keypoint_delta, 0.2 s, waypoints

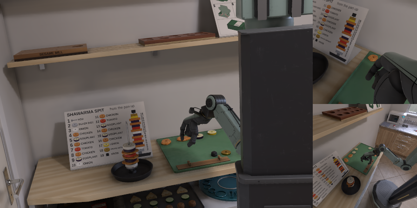R 84 619 1468, -35 93 -10, -32 -1 95, 41, tips 20 15 142, 20 97 142, 8 53 89, -13 48 80. Base. Camera 1617, -3 28 96, 100 9 0

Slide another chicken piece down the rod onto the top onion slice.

R547508513508500494496499499t500500500m500500500r500500500 B500500500
